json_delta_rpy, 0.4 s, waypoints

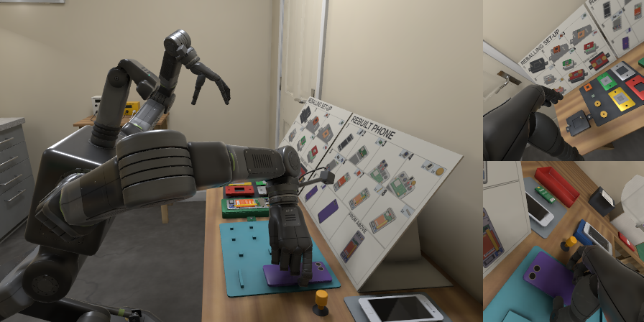R 559 -335 10, 0 0 -100, 0 -100 0, 33, tips 16 14 109, 16 81 110, 6 44 67, -10 40 59, -21 40 54. L 419 291 271, 0 0 -100, -100 0 0, 96, tips 15 12 123, 21 -106 124, 4 -106 125, -13 -107 122, -28 -104 102. Base. Camera 387 -841 419, 12 94 -31, 99 -13 0

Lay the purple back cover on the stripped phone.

{"right": {"position": {"x": -1.7, "y": 11.2, "z": 32.9}, "rotation": {"roll": -0.3, "pitch": -0.3, "yaw": -0.5}, "grip": 0.18, "thumb": {"thumb_x": 0.0, "thumb_y": 7.4, "thumb_z": -1.7}, "index": {"index_x": 1.0, "index_y": -8.1, "index_z": -2.0}, "middle": {"middle_x": 0.0, "middle_y": 0.0, "middle_z": -3.2}, "ring": {"ring_x": -1.0, "ring_y": 1.1, "ring_z": -2.7}, "little": {"little_x": 0.0, "little_y": 0.5, "little_z": -2.2}}, "left": {"position": {"x": -0.1, "y": -0.2, "z": 0.0}, "rotation": {"roll": -0.1, "pitch": 0.0, "yaw": 0.0}}, "base": {"forward": -0.1, "left": 0.0, "turn_left": 0.0}}
